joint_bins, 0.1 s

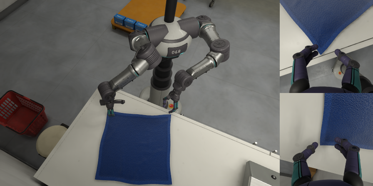R joints 120 1 -63 98 -120 63 111, 280 -409 45, 1 0 -100, 97 -25 1, 32, tips 0 -22 96, 8 21 97, -8 21 97. L joints 103 -6 76 76 92 49 -75, 365 -151 58, 27 -45 -85, -93 -36 -11, 32, tips 0 22 96, 8 -21 97, -8 -21 97. Torso joints 273. Camera 735 -425 884, -51 18 -84, 33 94 0

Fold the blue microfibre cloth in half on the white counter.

126 129 127 128 130 129 136 98 128 128 128 128 128 128 128 128 128 123 123 128 119 128 125 119 100 128 128 128 128 128 128 128 128 128 128
